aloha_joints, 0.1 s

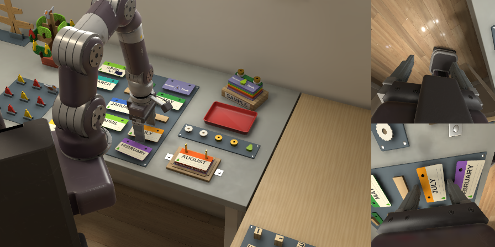R joints 47 13 55 102 0 10 -95, 252 -392 23, 0 0 -100, -74 67 0, 68. L joints 7 34 12 104 0 30 -7, 451 236 100, 0 0 -100, 0 -100 0, 94. Torso joints 729. Base. Camera -987 -96 1235, 69 -24 -69, -35 -94 -3
[0.121, 0.600, 0.213, 1.812, -0.001, 0.518, -0.120, 1.00, 0.815, 0.233, 0.959, 1.779, 0.003, 0.167, -1.650, 0.72, 0.729, 0.000, 0.000, 0.000]

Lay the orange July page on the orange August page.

[0.121, 0.599, 0.213, 1.812, -0.001, 0.518, -0.120, 1.00, 0.816, 0.241, 0.964, 1.774, 0.004, 0.156, -1.651, 0.72, 0.729, 0.000, 0.000, 0.000]
